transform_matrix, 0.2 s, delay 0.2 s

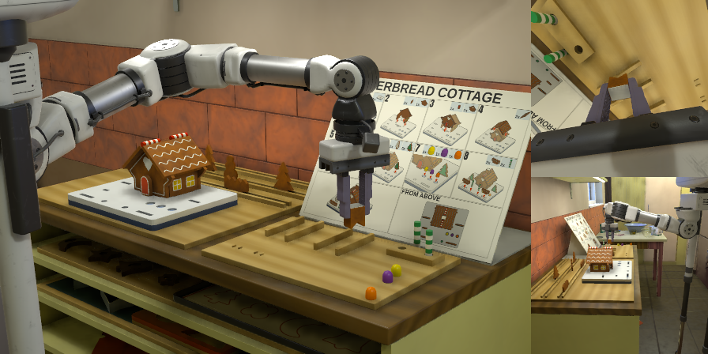R 621 -411 935, 0 0 -100, -86 52 0, 28. Base. Camera -602 -1051 1360, 80 54 -26, 55 -83 -2
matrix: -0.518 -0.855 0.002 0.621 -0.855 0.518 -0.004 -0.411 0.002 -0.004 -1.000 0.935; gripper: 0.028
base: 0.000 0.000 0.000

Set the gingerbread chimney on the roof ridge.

matrix: -0.717 -0.697 0.000 0.638 -0.697 0.717 0.002 -0.308 -0.001 0.001 -1.000 0.985; gripper: 0.018
